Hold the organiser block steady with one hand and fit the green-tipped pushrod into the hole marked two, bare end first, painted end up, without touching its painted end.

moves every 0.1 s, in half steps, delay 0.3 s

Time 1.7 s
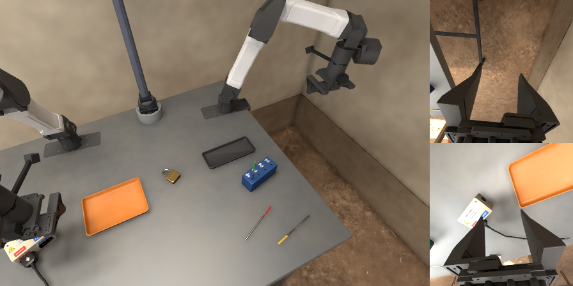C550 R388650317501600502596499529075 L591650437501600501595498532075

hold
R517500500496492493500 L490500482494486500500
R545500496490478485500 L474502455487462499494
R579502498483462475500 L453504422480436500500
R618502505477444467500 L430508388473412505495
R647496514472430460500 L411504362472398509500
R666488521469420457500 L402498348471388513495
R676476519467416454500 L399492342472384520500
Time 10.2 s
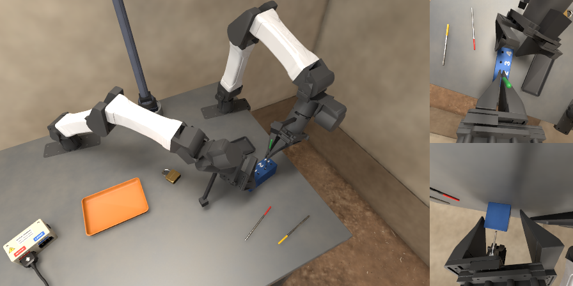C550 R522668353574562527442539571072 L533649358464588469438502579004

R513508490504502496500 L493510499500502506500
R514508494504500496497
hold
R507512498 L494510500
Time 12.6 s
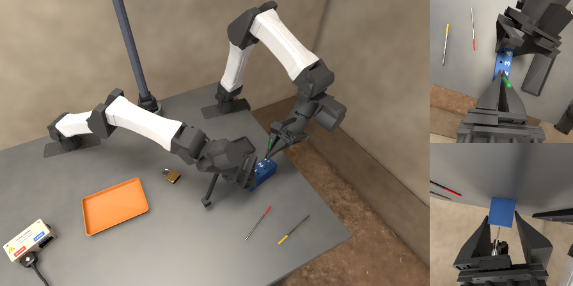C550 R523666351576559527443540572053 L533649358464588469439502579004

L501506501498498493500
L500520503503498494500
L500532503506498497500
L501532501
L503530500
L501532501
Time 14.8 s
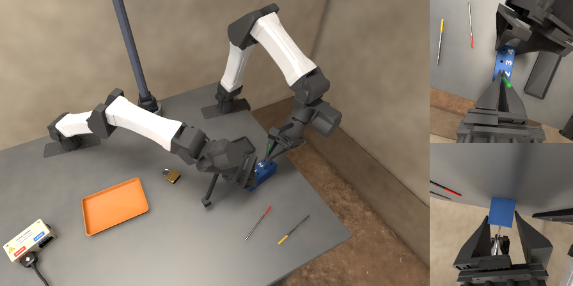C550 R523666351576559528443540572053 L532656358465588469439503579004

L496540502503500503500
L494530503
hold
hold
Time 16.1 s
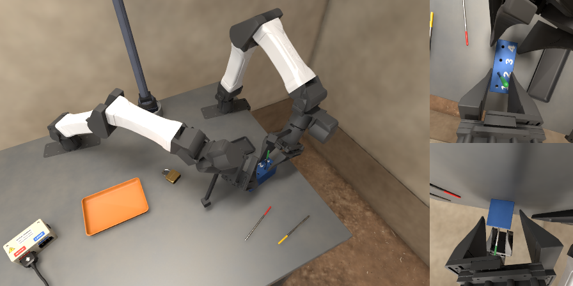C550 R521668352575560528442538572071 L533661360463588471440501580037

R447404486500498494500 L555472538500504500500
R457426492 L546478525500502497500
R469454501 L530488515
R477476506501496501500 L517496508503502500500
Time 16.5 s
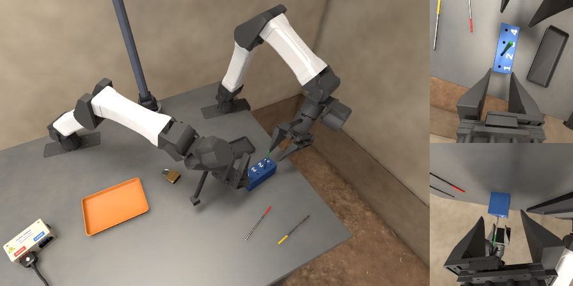C550 R514657349576559528443539572075 L543656367464588470439502579040

R480488509
hold
L506506506503502500500
L507504504
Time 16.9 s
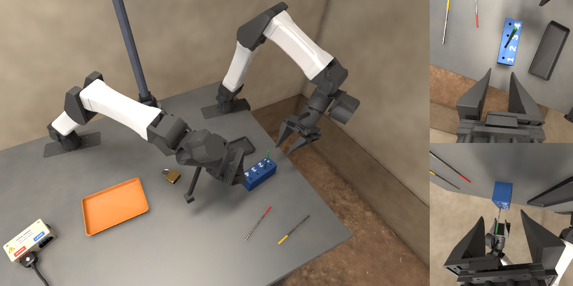C550 R512653348576559528443539572075 L546654368465588469439503579040

hold
hold
hold
hold
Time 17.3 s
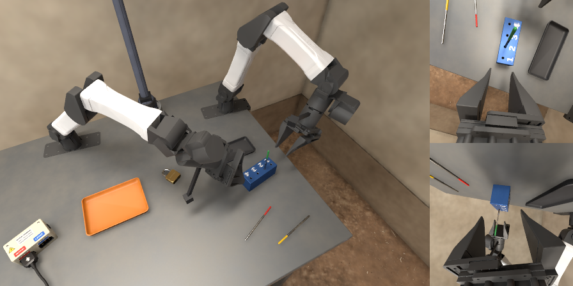C550 R512654348576559528443539573075 L546654368464588469439503579040

hold
hold
hold
hold
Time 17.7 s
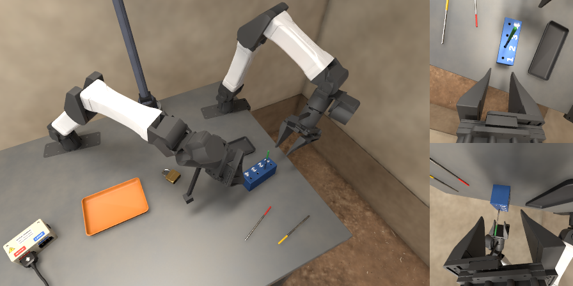C550 R512654348576559528443539573075 L546654368464588469439503579040

hold
hold
hold
hold
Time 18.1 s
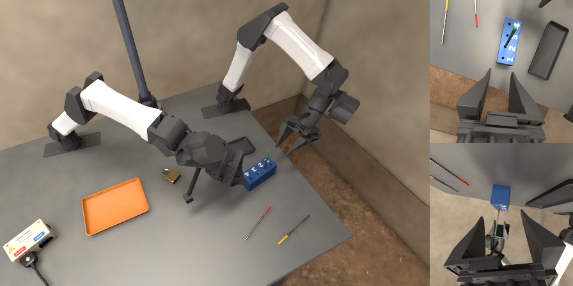C550 R512654348576559528443539573075 L546654368464588469439503579040

done
